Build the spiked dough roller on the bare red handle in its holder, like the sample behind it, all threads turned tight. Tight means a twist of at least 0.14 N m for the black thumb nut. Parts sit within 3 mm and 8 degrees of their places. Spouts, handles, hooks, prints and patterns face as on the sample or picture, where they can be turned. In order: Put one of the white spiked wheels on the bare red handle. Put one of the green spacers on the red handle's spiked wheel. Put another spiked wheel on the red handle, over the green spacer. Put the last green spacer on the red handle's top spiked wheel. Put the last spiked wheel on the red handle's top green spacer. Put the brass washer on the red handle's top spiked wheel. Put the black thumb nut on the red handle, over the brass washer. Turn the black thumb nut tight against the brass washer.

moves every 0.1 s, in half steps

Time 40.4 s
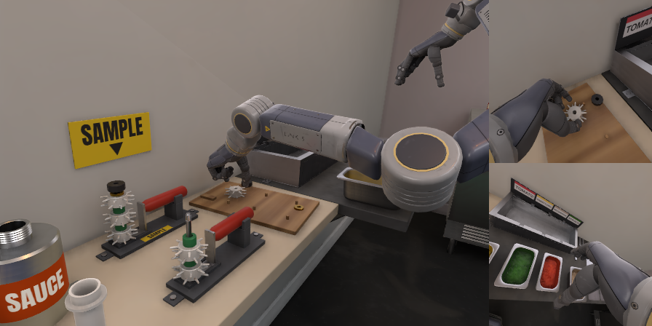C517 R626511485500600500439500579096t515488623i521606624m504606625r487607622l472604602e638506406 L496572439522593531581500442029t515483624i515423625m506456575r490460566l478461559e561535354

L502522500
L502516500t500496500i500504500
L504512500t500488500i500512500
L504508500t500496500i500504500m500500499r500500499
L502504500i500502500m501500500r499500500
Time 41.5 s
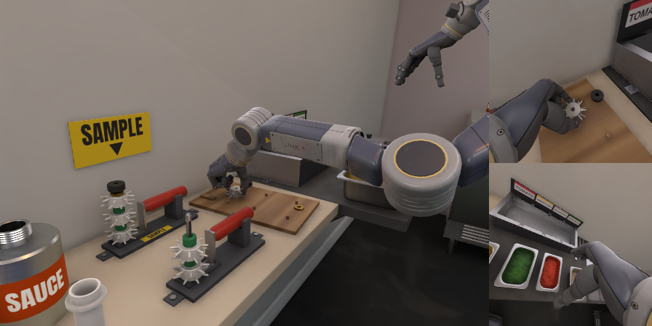C517 R626511485500600500439500579096t515488623i521606624m504606625r487607622l472604602e638506406 L496578440522593531581500442018t515477624i515432625m506456574r490460566l478461559e562537355

L504474498t501487498i502513497l501499497e492484494
L502450496m500500497r500500497
L500428480500498502500t501488497m500500497r500500497l501500498
L495420458500494500500t501490498i501510498m500500497r500500497l500500498
L490434430500490500500t500494499i500507499m500500497r500500497l500500498
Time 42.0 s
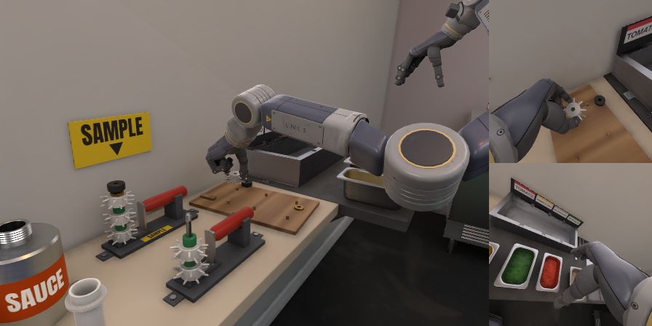C517 R626511485500600500439500579096t515488623i521606624m504606625r487607622l472604602e638506406 L495567437521593531582500443016t515476624i516433625m506456570r490460562l479460556e560533350

L488456410500488500500t500495499i500506499m500500497r500500497l500500498
L486470400500486500500m500500497r500499498l500499498e511496440
L484476398500486500500l500499499
L484476398500486500500r499498500
L486476398500486498500m500500501l500500501
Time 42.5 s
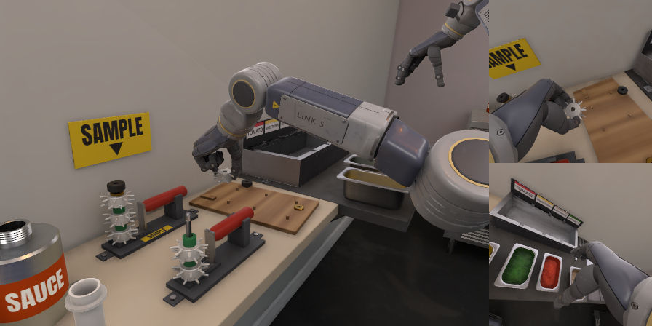C517 R626511485500600500439500579096t515488623i521606624m504606625r487607622l472604602e638506406 L490556409516593534589501455017t515476624i515433626m507456566r490459559l479459553e564532334

L486478398498486500500
L486478398498486500500e517490456
L486476398500486500500e515486458
L486476400500488500500e515488464
L486478402500488500500e513488468
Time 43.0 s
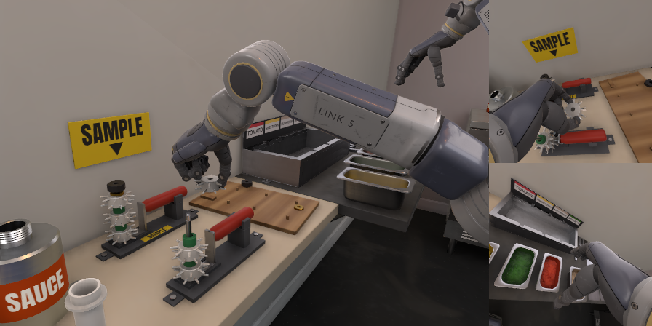C517 R626511485500600500439500579096t515488623i521606624m504606625r487607622l472604602e638505406 L485550381512593535594500467017t515476624i515433626m507456567r490458559l478459554e569530322

L486480404500486500500
L486482412500488500500
L488488424500490500500
L493496444500492500500
L497504464498494500500
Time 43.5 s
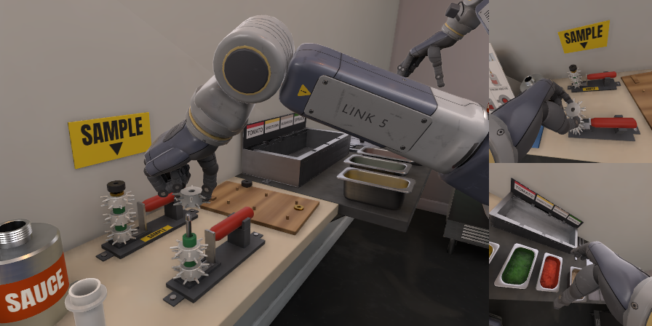C517 R626511485500600500439500579096t515488623i521606624m504606625r487607622l472604602e638506406 L481547361509593537597500476017t515476624i515433626m507456567r490458559l478459554e572528316

L500506482
L502506492
hold
hold
hold
L502504502498500502500
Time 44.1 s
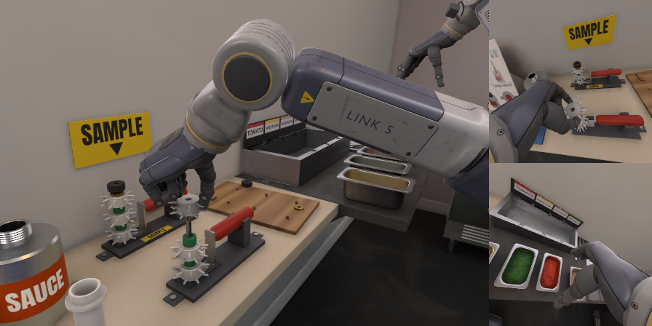C517 R626511485500600500439500579096t515488623i521606624m504606625r487607622l472604602e638506406 L481549357508593536598500478017t515476624i515433626m507456567r490458559l478459554e573529315

L502510504498500504500
L502514502
L502518500
L504526500
L504534500t500496500i500505499e506512500
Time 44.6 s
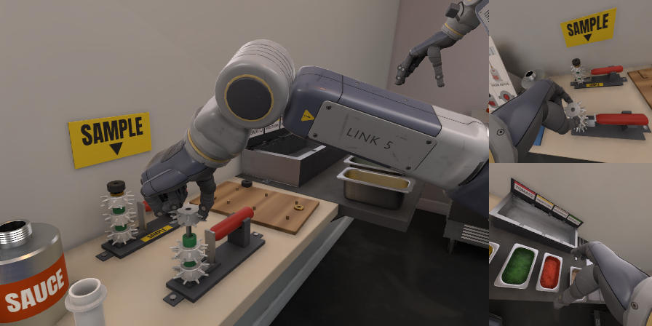C517 R626511485500600500439500579096t515488623i521606624m504606625r487607622l472604602e638506406 L480554357507593535598501478017t515476624i515433626m507456567r490458559l478459554e574532316

L502530498t500499500i500502500
L502520498t500501500i500499500
L504508500t500502500i500498500
Lt500503500i500497500
L504498500t500504500i500495500
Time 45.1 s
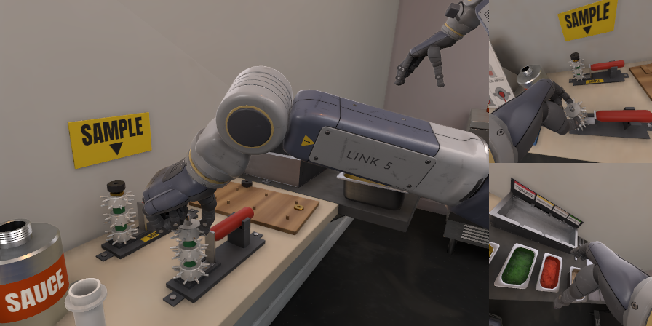C517 R626511485500600500439500579096t515488623i521606624m504606625r487607622l472604602e638506406 L480559357507593535598501478020t515478625i515431626m507456567r490458559l478459554e575534316

Lt500511500i500489500m500500502r500501503l500501502
Lt500508499m500500505r500501505l501501504
Lt500504499i500494499m500500506
Lm500500505r500501503l501501503
Lr500500501l500500501
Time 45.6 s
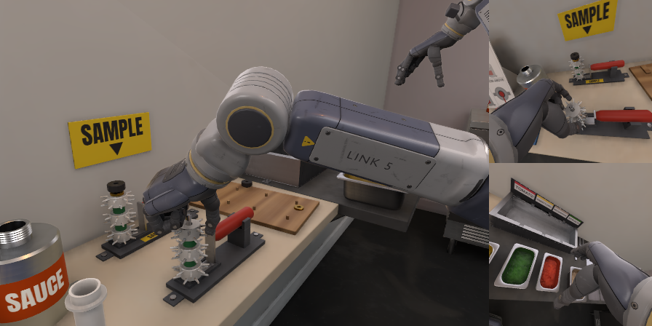C517 R626511485500600500439500579096t515488623i521606624m504606625r487607622l472604602e638506406 L480559357507593535598501478033t514486624i515420625m507456573r490460564l479461558e575534316

Lt500502501i500496501r500500501
Lt500510502i500488501
Lt500519501i500480500r500500501l500500501
Lt501522499i501479498
Lt501516497m500500501r500500501
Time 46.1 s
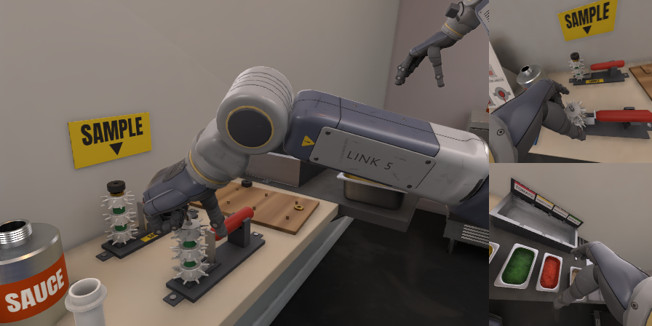C517 R626511485500600500439500579096t515488623i521606624m504606625r487607622l472604602e638506406 L480559357507593535598501478065t515507624i515397625m507456574r490460565l478461559e575534316

Ll501500501
Li500498499
hold
hold
hold
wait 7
